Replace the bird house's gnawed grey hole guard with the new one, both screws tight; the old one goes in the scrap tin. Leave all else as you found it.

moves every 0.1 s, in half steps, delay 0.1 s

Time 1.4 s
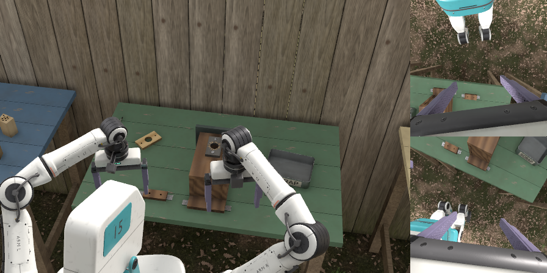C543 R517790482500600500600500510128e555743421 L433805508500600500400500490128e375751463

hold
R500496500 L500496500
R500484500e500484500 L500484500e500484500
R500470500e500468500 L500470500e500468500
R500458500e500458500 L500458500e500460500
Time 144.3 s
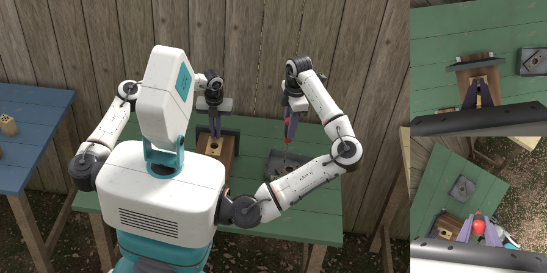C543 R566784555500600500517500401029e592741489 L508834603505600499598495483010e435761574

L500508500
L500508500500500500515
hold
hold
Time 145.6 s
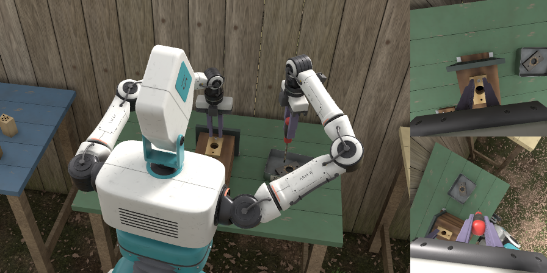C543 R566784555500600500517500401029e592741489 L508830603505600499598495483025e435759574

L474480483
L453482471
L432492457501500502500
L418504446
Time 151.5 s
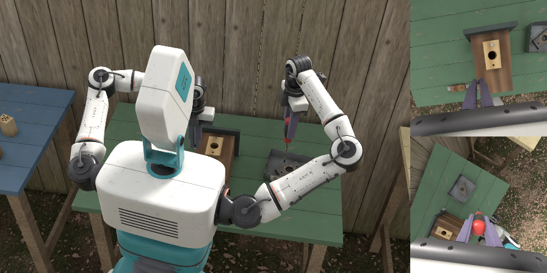C543 R566784555501600500517500401029e592741489 L491822580499600499599501483010e414747575

L567526527
L546540519501500497500
L523538512
L509526508
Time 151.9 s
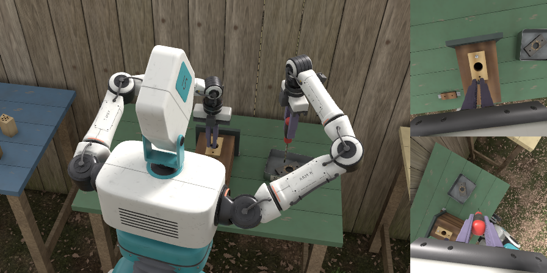C543 R566784555500600500517500401029e592741489 L504828585500600499599500483010e430752574

L503514501
hold
L500500500
hold
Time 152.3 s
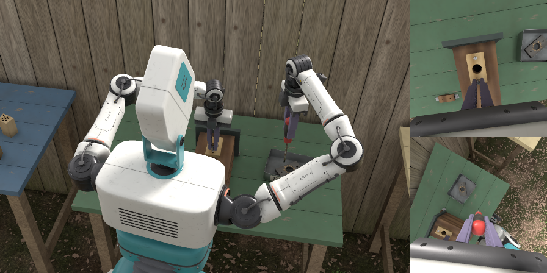C543 R566784555500600500517500401029e592741489 L505831585500600500599500483010e431754575

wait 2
L500502500499500498500
L500502500500500494500
L500504500499500492500
L501508502
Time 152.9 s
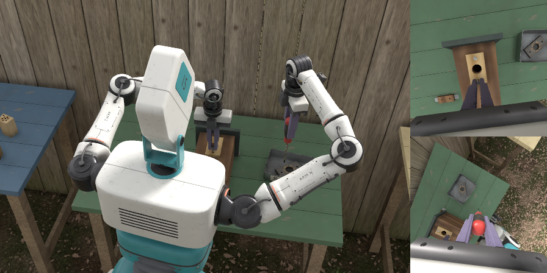C543 R566784555500600500517500401029e592741489 L505831585502600500598498483010e429754575

L501510502
L500510500
L499510498
L499510498
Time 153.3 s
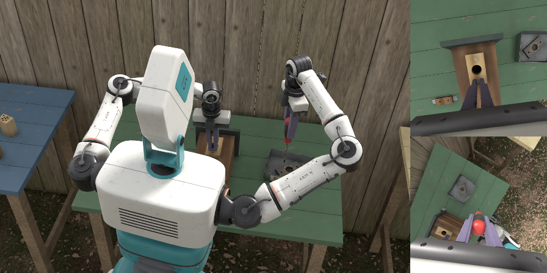C543 R566784555500600500517500401029e592741489 L505833585504600500598496483010e428756576

L500508500
L500508500
L500508500500500500514
hold
